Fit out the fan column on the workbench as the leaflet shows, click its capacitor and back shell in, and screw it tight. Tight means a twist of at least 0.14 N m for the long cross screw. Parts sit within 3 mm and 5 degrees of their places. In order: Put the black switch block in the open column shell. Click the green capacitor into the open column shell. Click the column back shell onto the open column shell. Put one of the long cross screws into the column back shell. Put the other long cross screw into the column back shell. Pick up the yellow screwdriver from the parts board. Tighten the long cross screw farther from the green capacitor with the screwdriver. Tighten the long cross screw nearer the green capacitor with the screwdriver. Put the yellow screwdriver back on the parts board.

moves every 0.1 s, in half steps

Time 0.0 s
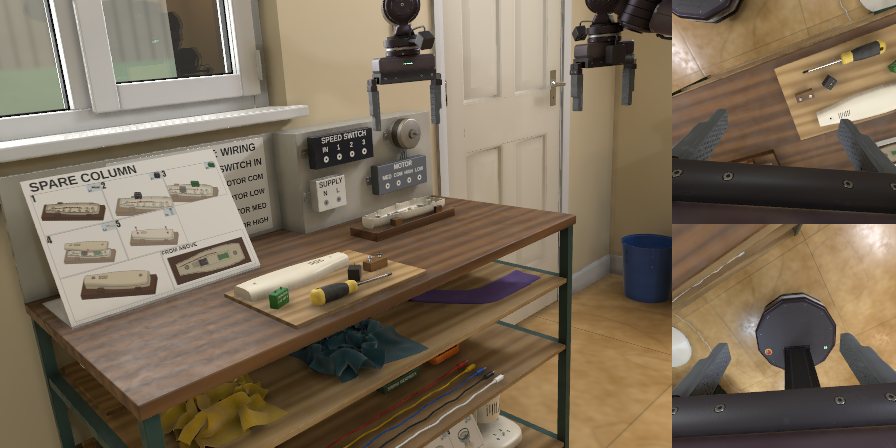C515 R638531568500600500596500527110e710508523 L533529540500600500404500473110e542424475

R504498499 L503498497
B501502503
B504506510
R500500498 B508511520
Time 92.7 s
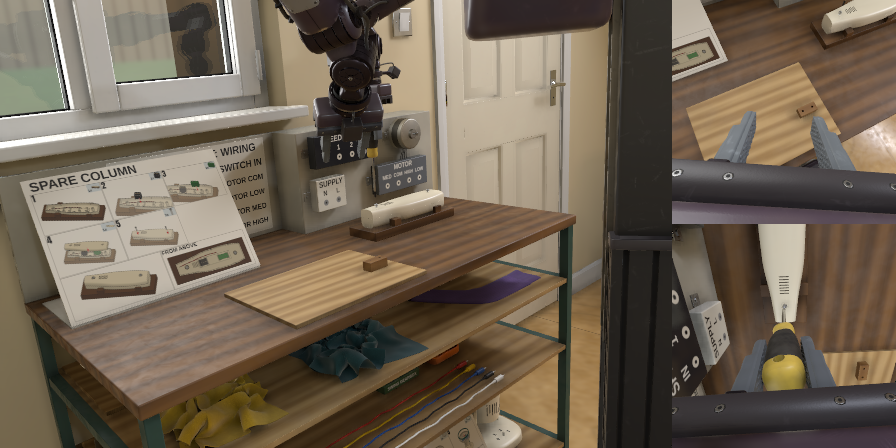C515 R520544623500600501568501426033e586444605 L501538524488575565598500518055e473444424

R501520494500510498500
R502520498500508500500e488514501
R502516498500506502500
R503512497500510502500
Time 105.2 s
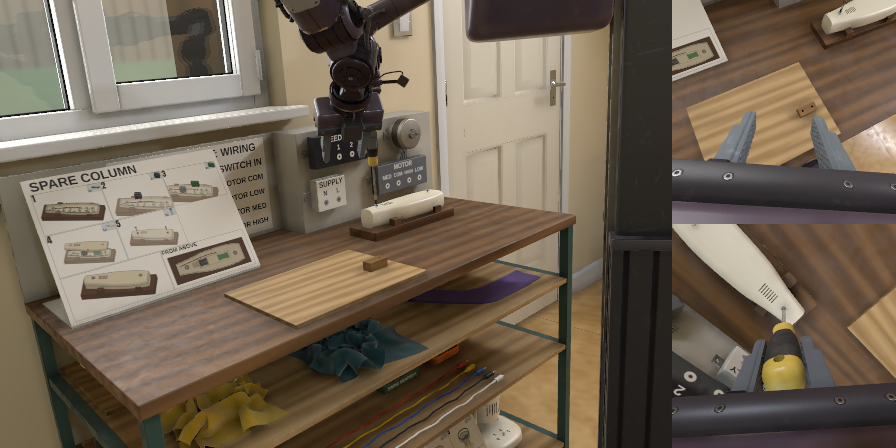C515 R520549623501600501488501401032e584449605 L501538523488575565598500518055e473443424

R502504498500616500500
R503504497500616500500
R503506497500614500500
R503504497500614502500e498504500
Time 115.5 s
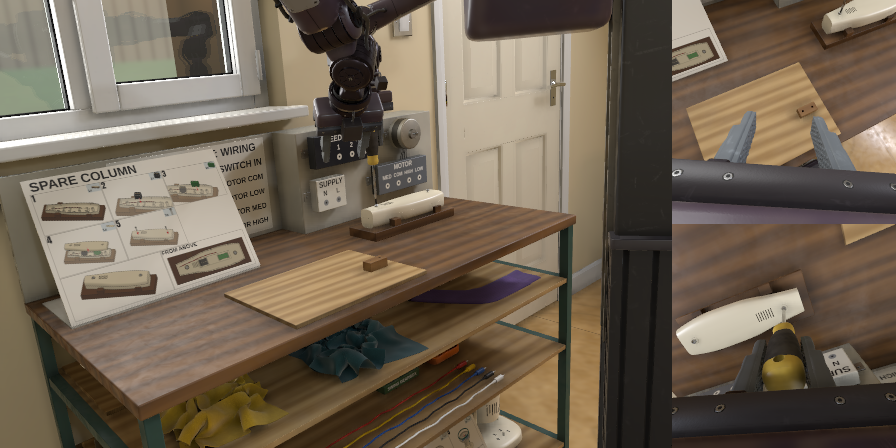C515 R519549623501600500414501449032e586451605 L501538523488575565598500518055e473443424

R504496499500386500500
R502496498500386500500e490490502
R502498498500386500500
R502496498500388500500
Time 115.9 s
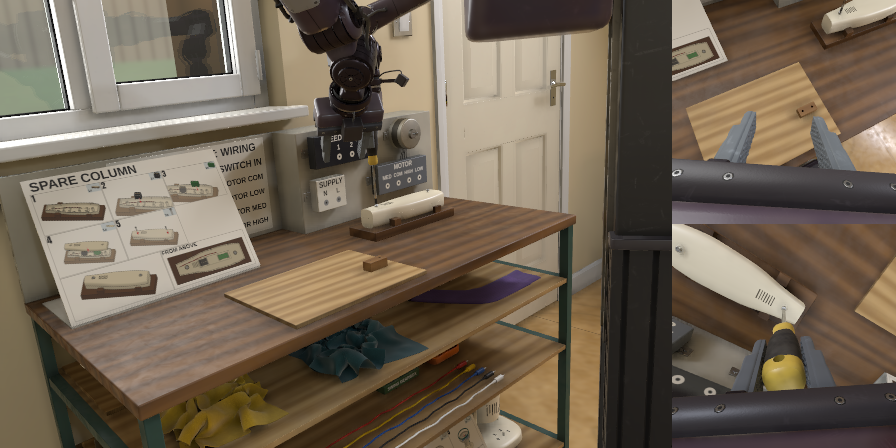C515 R520549623500600501484501401032e585450605 L501538524488575565598500518055e473443424

R503498497500396500500
R502498498500434500500
hold
hold
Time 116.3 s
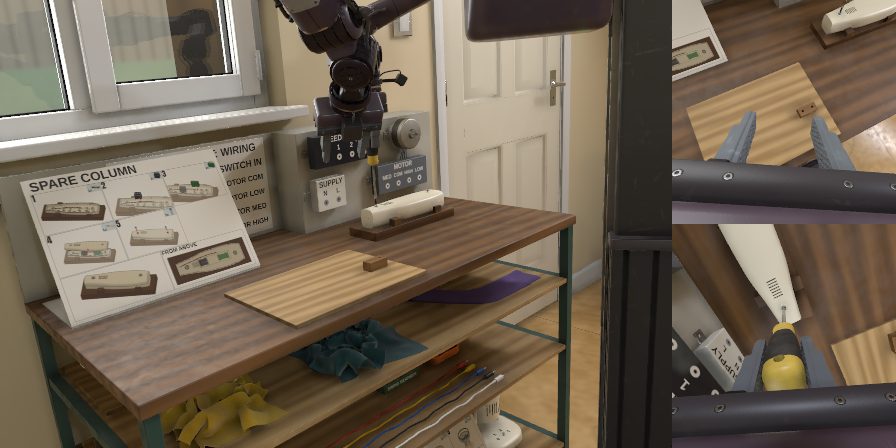C515 R520549623500600500534500406032e585449605 L501538524488575565598500518055e473443424

R502496498500500500500
hold
hold
R503502497
R503506497502498500500
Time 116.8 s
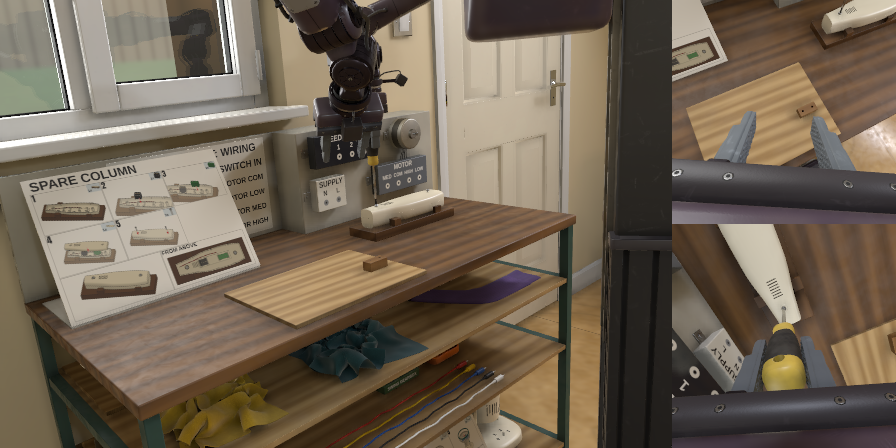C515 R520549623500600500534500406032e585449605 L501538523488575565598500518055e473443424

R503506497
R502506498500508500500
R502506498500550500500
R502506498500592500500
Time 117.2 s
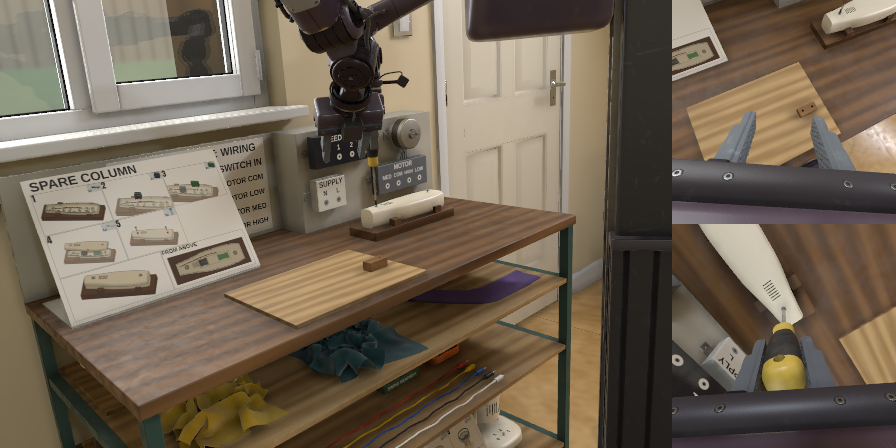C515 R520550623501600501509501400032e585450605 L501538523488575565598500518055e473443424

R502504498500610500500
R502504498500614500500e494504499
R503504497500614500500
R503504497500614500500
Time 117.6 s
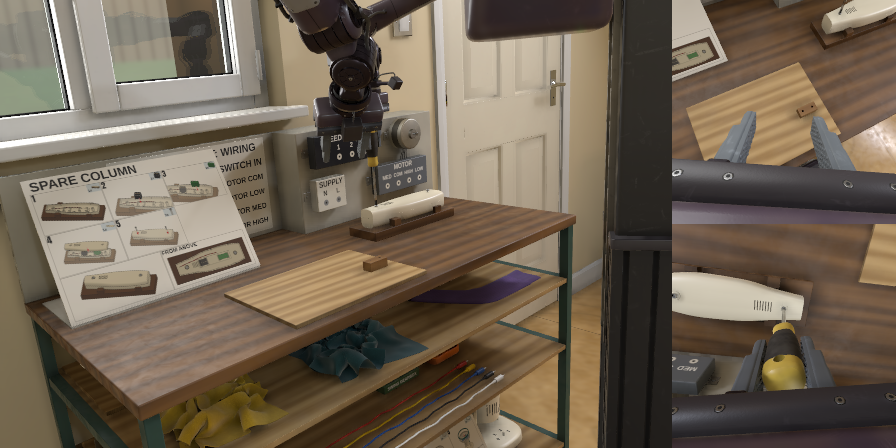C515 R520550623501600500430500428032e585451605 L501538523488575565598500518055e473443424

R503504497500616500500
R502504498500616500500
R502504498500614500500e496504499
R502504498500614500500
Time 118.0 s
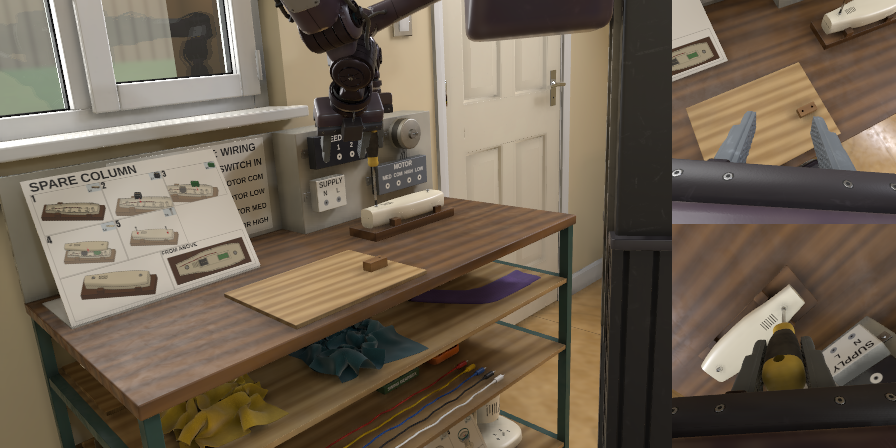C515 R520550623500600500400500508032e585452605 L501538523488575565598500518055e473443424

R502504498500614500500
R502504498500616500500
R503504497500616502500
R503504497500614502500e500502500
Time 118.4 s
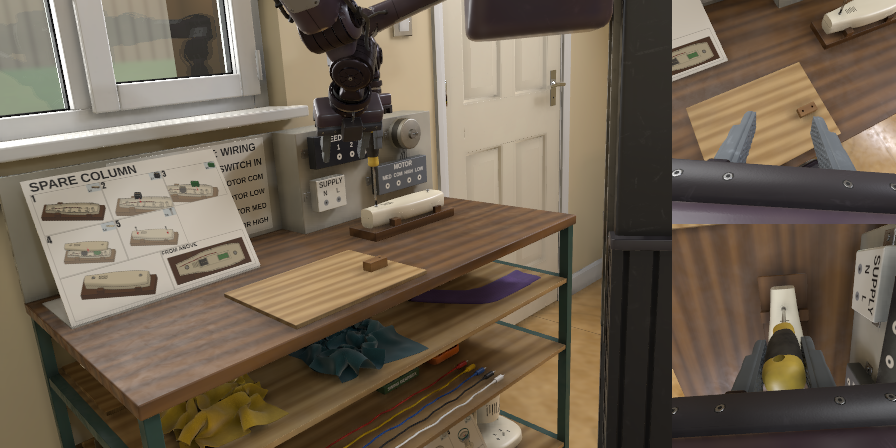C515 R520550623500600500443500582032e586454604 L501538523488575565598500518055e473443424

R502504498500614500500
R502504498500614500500
R502504498500614502500 L500500498
R502504498500616502500
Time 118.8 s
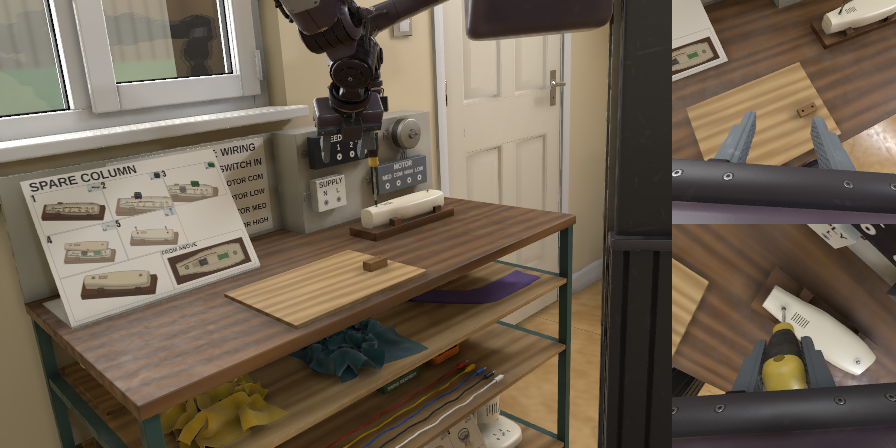C515 R520550623500600500527500596032e587455604 L501538523488575565598500518055e473443424

R502504498500616502500
R502504498500614502500e494500501
R502504498500614502500
R502504498500606502500
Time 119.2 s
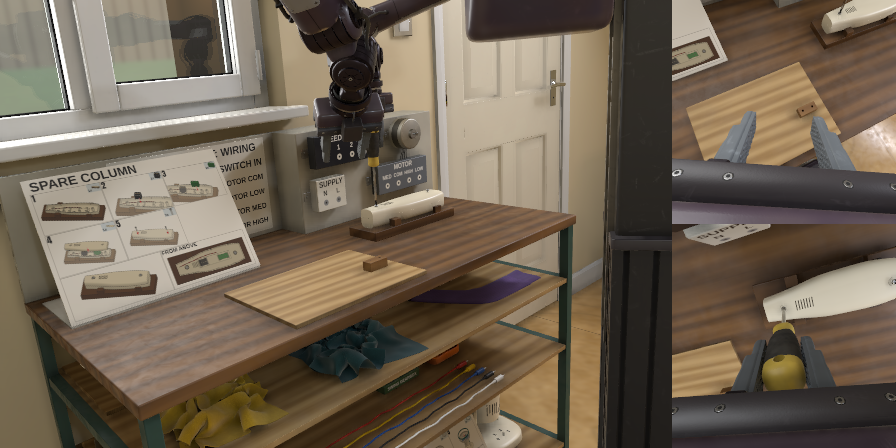C515 R520550623500600501591500542032e587455604 L501538523488575565598500518055e473444424

R502498498500566502500
R502494498500524500500
R502490498
R502488498500492502500
